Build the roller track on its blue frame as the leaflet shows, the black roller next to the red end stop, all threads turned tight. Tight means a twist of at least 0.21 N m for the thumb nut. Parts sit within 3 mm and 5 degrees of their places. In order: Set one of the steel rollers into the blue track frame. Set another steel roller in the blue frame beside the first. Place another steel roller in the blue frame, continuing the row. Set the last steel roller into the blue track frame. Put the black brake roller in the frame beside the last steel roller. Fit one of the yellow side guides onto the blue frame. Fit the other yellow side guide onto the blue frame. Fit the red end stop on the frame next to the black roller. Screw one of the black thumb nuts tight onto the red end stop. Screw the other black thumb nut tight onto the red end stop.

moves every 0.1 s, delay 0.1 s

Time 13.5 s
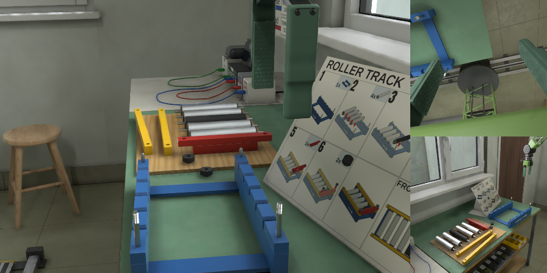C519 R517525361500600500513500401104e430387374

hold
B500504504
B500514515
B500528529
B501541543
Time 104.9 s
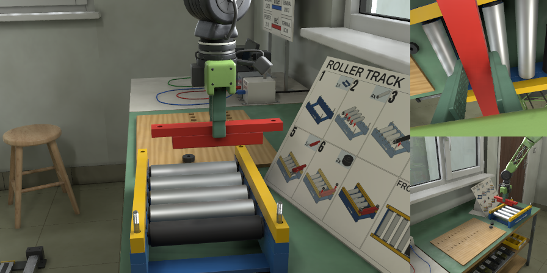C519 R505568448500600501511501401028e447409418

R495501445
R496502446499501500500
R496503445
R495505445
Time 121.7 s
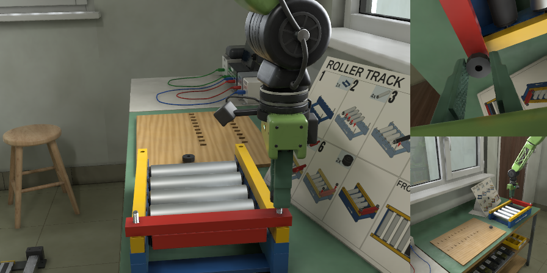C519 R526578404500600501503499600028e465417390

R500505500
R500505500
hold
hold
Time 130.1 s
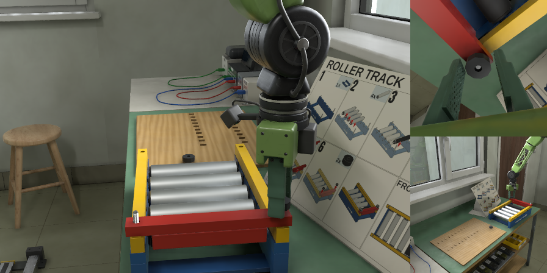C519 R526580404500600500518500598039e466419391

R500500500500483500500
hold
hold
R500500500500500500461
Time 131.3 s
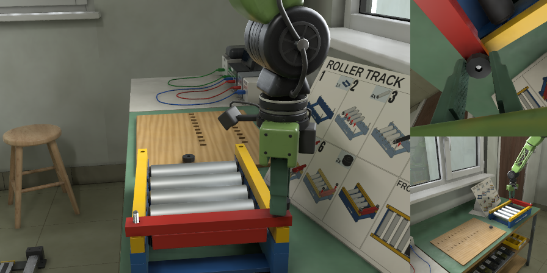C519 R526580404500600500540500592028e466419391

R500500500500541500500
R500500500500541500500
R500500500500542500500
R500500500500542500500
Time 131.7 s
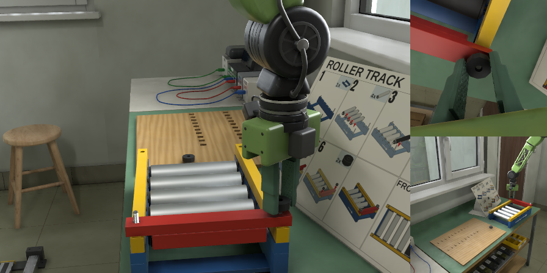C519 R526580404500600500585500552028e466419391

R500500500500541500500
R500500500500541500500
R500500500500541500500
R500500499500542500500
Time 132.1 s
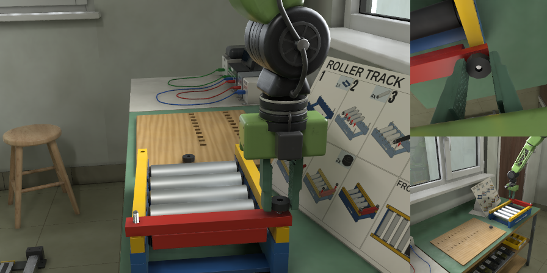C519 R526580404500600500600500494028e466419391

R500500499500542500500
R500500499500541500500
R500500500500541500500
R500500500500542500500
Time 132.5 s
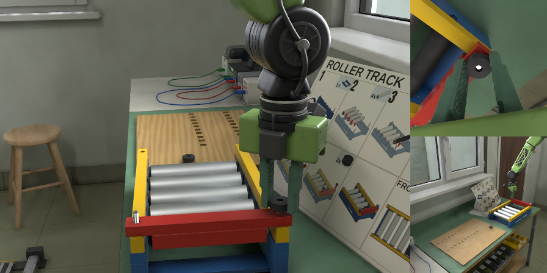C519 R526580404500600500578500438028e466419391

R500500499500542500500
R500500499500541500500
R500500499500541500500
R499500500500541500500
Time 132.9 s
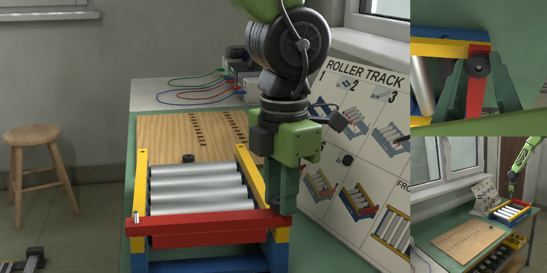C519 R526580404500600500528500404028e466419391

R499500500500542500500
R499500500500542500500
R499500500500541500500
R499500500500541500500
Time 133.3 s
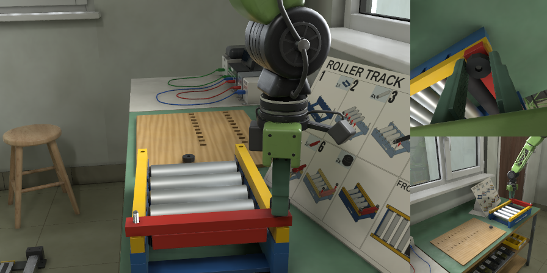C519 R526580404500600500467500405028e466419391

R499500500500542500500
R499500500500542500500
R499500500500541500500
R500500500500541500500
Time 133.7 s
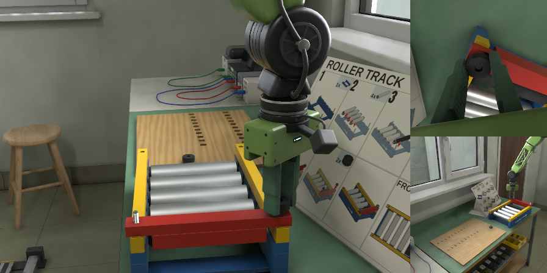C519 R526580404500600500419500441028e466419391

R500500500500541500500
R500500500500541500500
R500500500500542500500
R500500500500542500500
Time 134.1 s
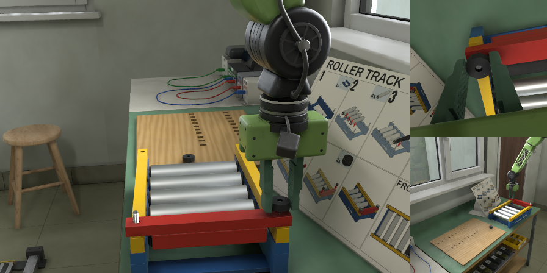C519 R526580404500600500400500499028e466419391

R500500500500541500500
R500500500500541500500
R500500500500542500500
R500500500500542500500
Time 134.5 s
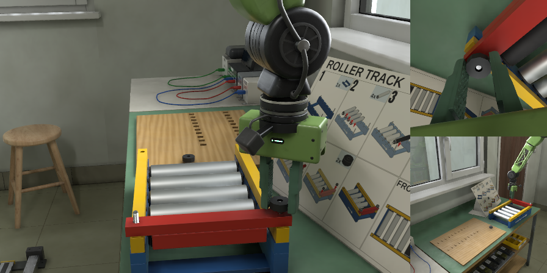C519 R526580404500600500418500557028e466419391

R500500500500541500500
R500500500500537500511
R500500500500523500500
hold
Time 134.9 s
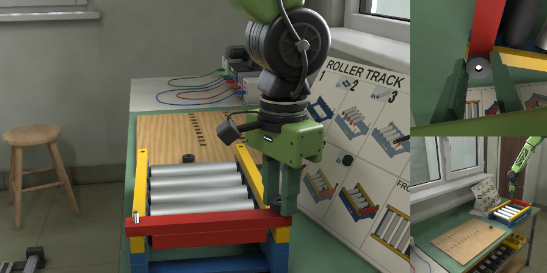C519 R526580404500600500455500589039e466419391

hold
R500500500500496500500
R500500500500481500500
R500500500500466500500
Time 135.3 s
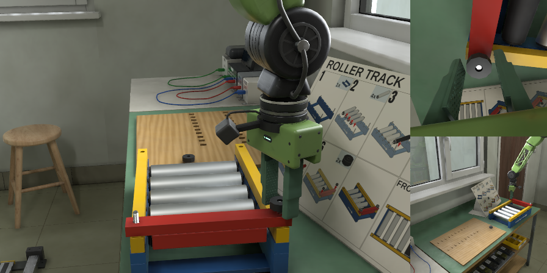C519 R526580404500600500446500584039e466419391

R500500500500460500500
R500500500500459500500
R500500500500458500500
R500500500500458500500
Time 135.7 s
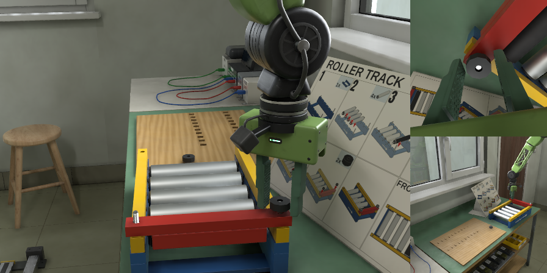C519 R526580404500600500408500538039e466419391

R500500500500459500500
R500500500500459500500
R500500500500459500500
R500500500500459500500
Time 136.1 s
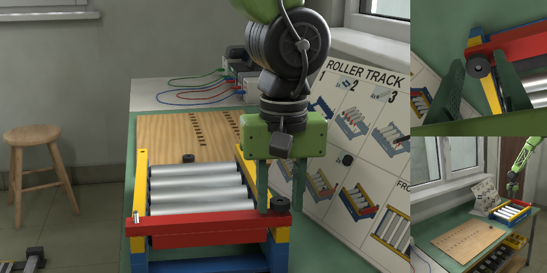C519 R526580404500600500402500478039e466419391

R500500500500458500500
R500500500500458500500
R500500500500459500500
R500500500500459500500
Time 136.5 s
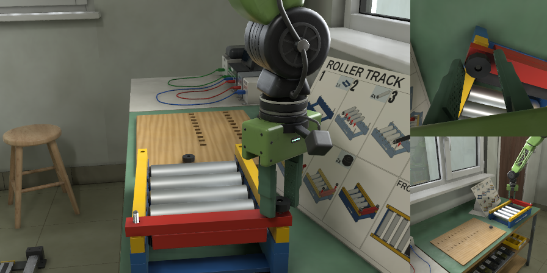C519 R526580404500600500433500426039e466419391

R500500500500459500500
R500500500500458500500
R500500500500458500500
R500500500500459500500
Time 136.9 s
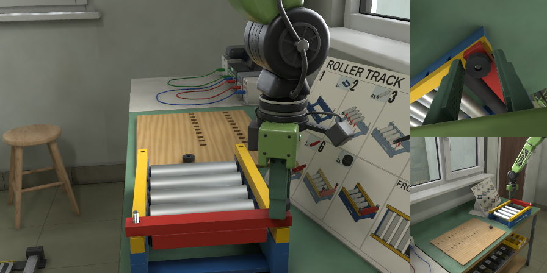C519 R526580404500600500488500401039e466419391

R500500500500459500500
R500500500500459500500
R500499500500459500500
R500499500500458500500
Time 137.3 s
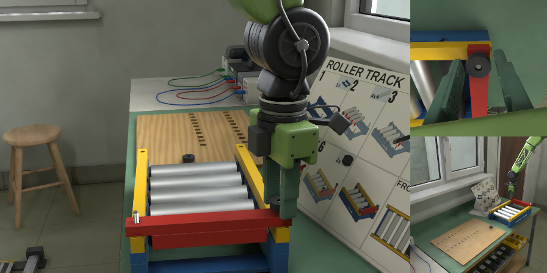C519 R526580404500600500547500412039e466419391

R500500500500458500500
R501501500500459500500
R501500500500459500500
R500500500500459500500
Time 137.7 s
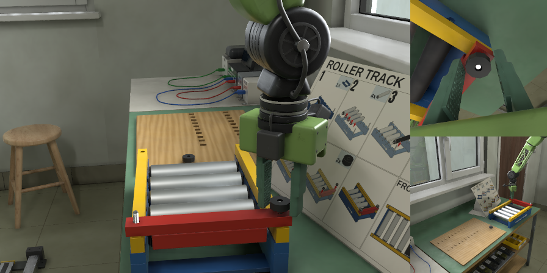C519 R526580404500600500589500455039e466419391

R499500500500458500500
R500500500500458500500
R500499500500459500500
R500500500500459500500
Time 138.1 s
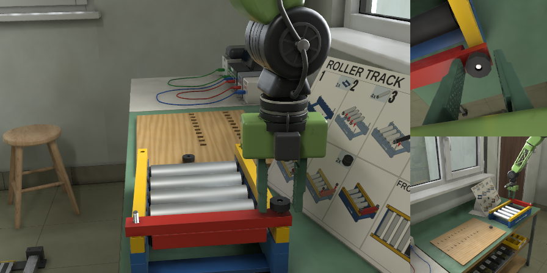C519 R526580404500600500599500515039e466419391

R500500500500459499500
R500500500500459499500
R500500500500458500500
R500500500500458500500
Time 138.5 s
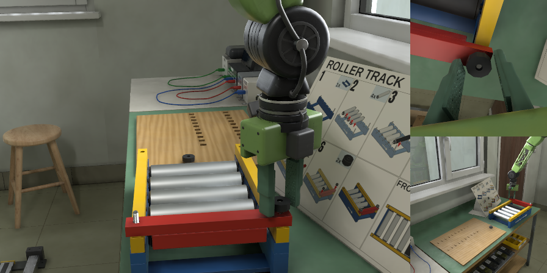C519 R526580404500600500572500569039e466419391

R500500500500459500500
R500499500500459500500
R500500500500458500500
R500501500500465500500
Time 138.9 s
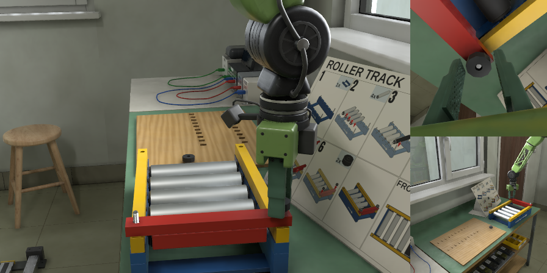C519 R526580404500600500519500598039e466419390

R500500500500481500500
R500500500500494500500
hold
hold
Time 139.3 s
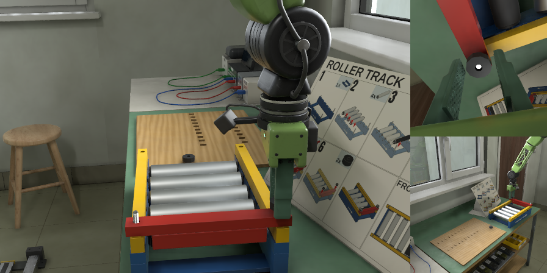C519 R526580404500600500502500600039e466419390

R500500500500500500461
hold
R500500500
hold
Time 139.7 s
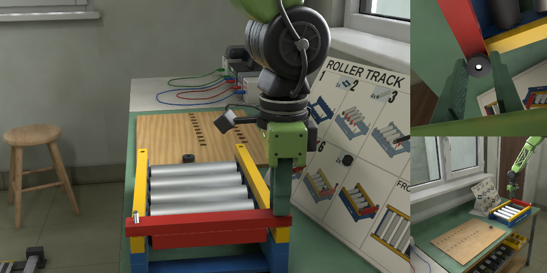C519 R526580404500600500502500600029e466419391

hold
hold
R500500500500507500500
R500500500500523500500
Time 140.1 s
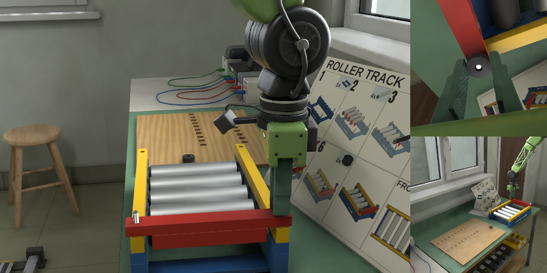C519 R526580404500600500505500600028e466419391

R500500500500536500500
R500500500500541500500
R500500500500541500500
R500500500500541500500
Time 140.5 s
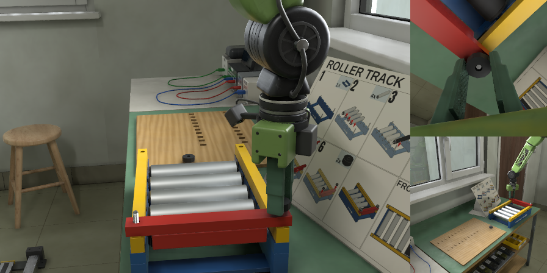C519 R526580404500600500558499582028e466419391

R500500500500542500500
R500500500500542500500
R500500499500541500500
R500500499500541500500
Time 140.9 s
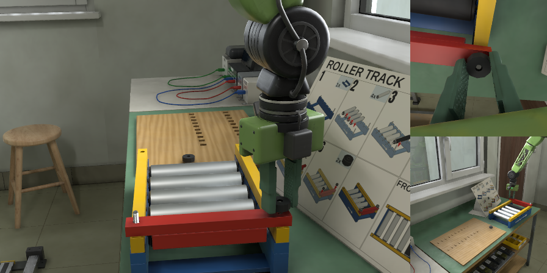C519 R526580404500600500594499533028e466419391

R500500499500542500500
R500500500500542500500
R500500500500542500500
R500500499500542500500
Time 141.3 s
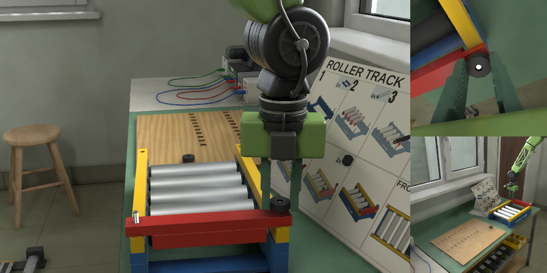C519 R526580404500600500596500472028e466419391

R500500499500541500500
R500500499500541500500
R500500499500542500500
R500500499500542500500
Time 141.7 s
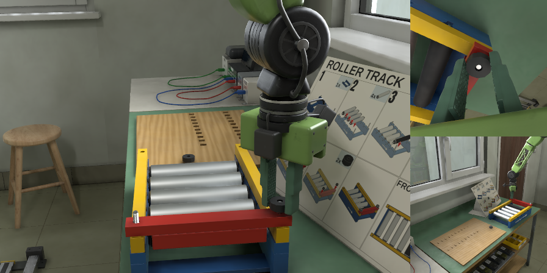C519 R526580404500600500563500422028e466419391

R499500500500542500500
R499500500500541500500
R499500500500541500500
R499500499500542500500
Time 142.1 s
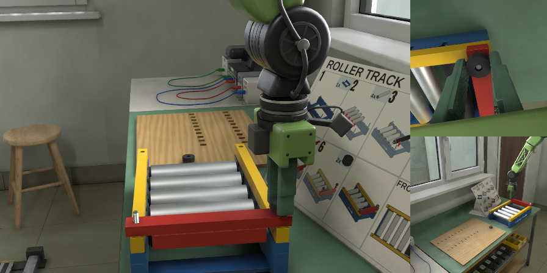C519 R526580404500600500507500400028e466419391

R499500499500542500500
R499500500500542500500
R499500500500541500500
R499500500500541500500
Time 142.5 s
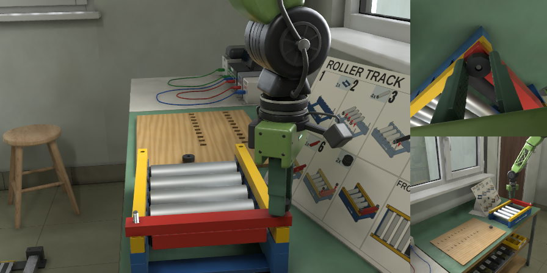C519 R526580404500600500447500415028e466419391

R499500500500542500500
R500500500500542500500
R500500500500541500500
R500500500500541500500
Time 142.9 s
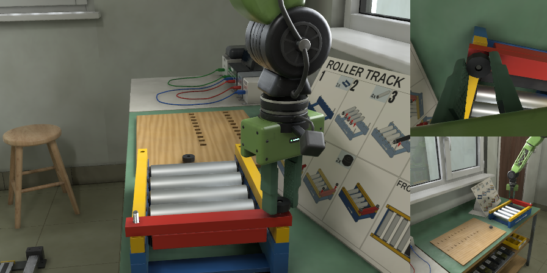C519 R526580404500600500408499461028e466419391

R500500500500542500500
R500500500500542500500
R500500500500542500500
R500500500500541500500
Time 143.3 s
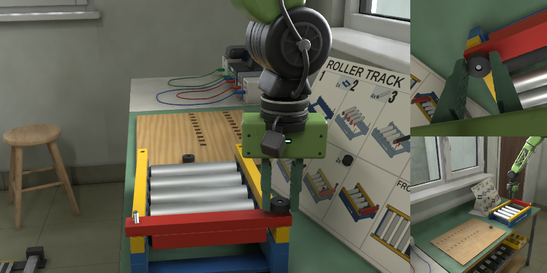C519 R526580404499600500402499521028e466419391

R500500500500541500500
R500500500500542500500
R500500500500542500500
R500500500500541500500
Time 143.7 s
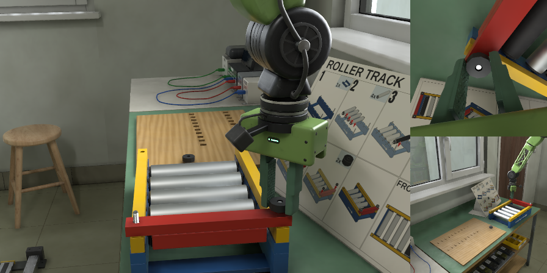C519 R526580404499600500433499574028e466419391

R500500500500532500511
R500500500500516500500
hold
hold
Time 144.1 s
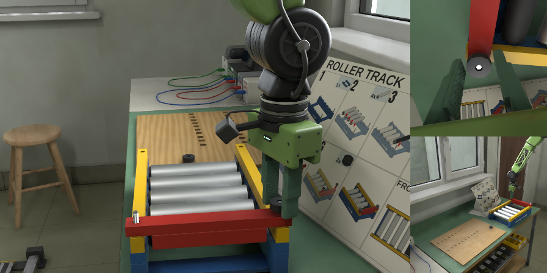C519 R526580404500600500457499590040e466419390

R500500500500491500500
R500500500500475500500
R500500500500463500500
R500500500500459500500
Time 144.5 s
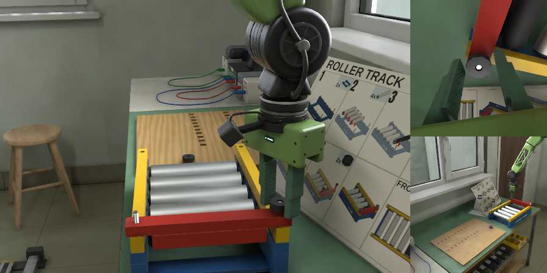C519 R526580404500600500431499572040e466419391

R500500500500458500500
R500500500500458500500
R500500500500459500500
R500500500500459500500
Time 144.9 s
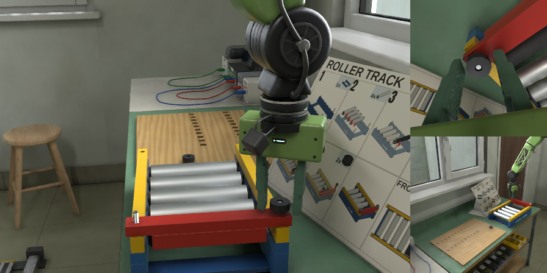C519 R526580404500600500402500519040e466419391

R500500500500458500500
R500500500500458500500
R500500500500459500500
R500500500500459500500
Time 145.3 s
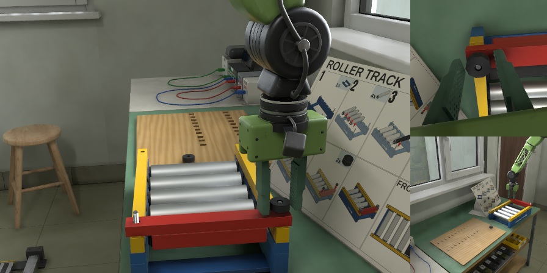C519 R526580404500600500409500459040e466419391

R500500500500459500500
R500500500500459500500
R500500500500458500500
R500500500500458500500
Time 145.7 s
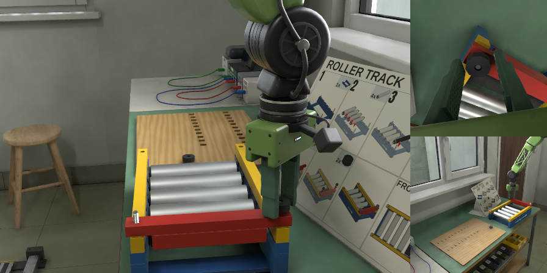C519 R526580404500600500449500414040e466419391

R500500500500459500500
R500500500500459500500
R500500500500459500500
R500500500500459500500
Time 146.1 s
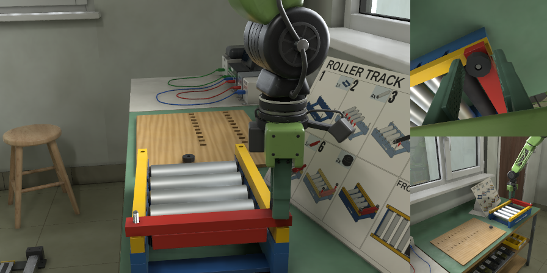C519 R526580404500600500508500400040e466419391

R501500500500458500500
R501500500500458500500
R500500500500459500500
R500500500500459500500
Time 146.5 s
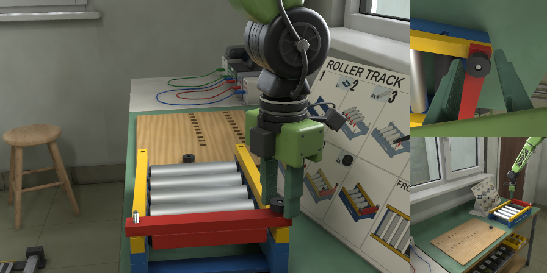C519 R526580404500600500564500423040e466419391

R500500500500459500500
R500500500500458500500
R500500500500458500500
R500500500500459500500
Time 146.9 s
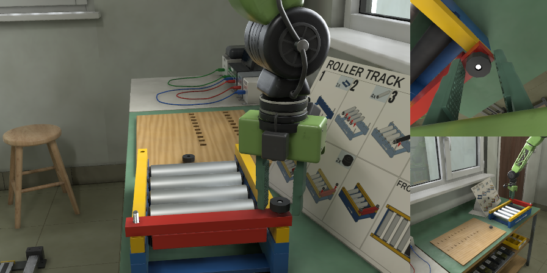C519 R526580404500600500597500474040e466419391

R500500500500459500500
R500500500500459500500
R500500500500459500500
R500500500500458500500
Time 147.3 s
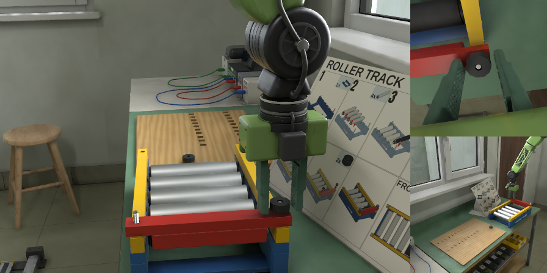C519 R526580404500600500594500534040e466419391

R500500500500458500500
R500500500500459500500
R500500500500459500500
R500500500500458500500
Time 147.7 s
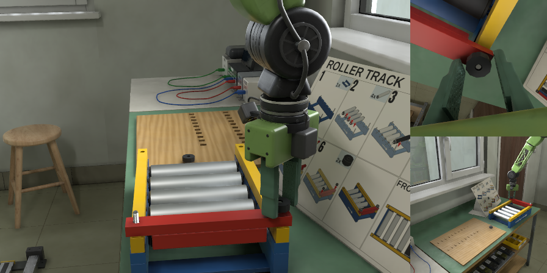C519 R526580404500600500557500582040e466419391

R500500500500458500500
R500500500500459500500
R500499500500471500500
hold
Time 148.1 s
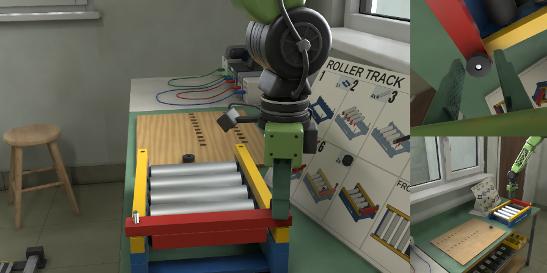C519 R526580404500600500506500600040e466419391

R500500500500498500500
hold
R500500500500500500461
hold
hold
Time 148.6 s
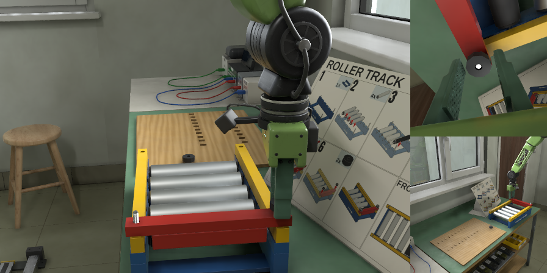C519 R526580404500600500504500600031e466419391

hold
hold
R500500500500512500500
R500500500500529500500
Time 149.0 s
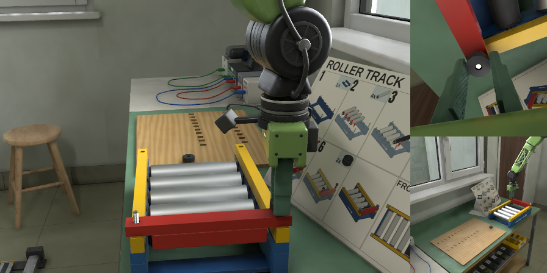C519 R526580404500600500505500600028e466419391

R500500500500539499500
R500500500500541499500
R499500500500541500500
R499500500501542500500
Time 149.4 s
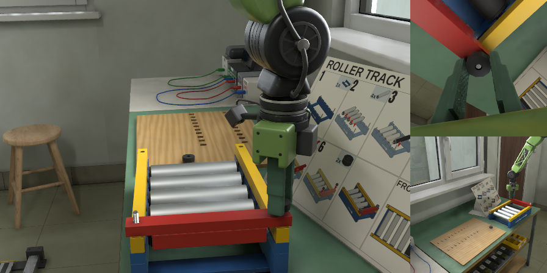C519 R526580404500600500558500582028e466419391

R499500500501542500500
R499500500500541500500
R499500500500541500500
R499500500500542500500
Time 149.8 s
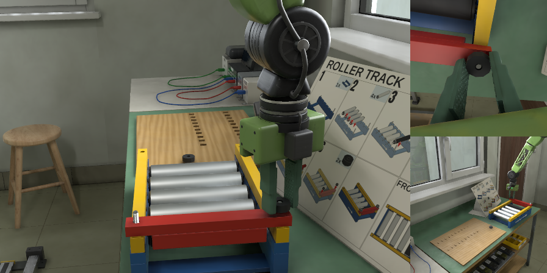C519 R526580404500600500594500534028e466419391

R499500500500542500500
R499500500500541500500
R499500500500541500500
R499500500500541500500
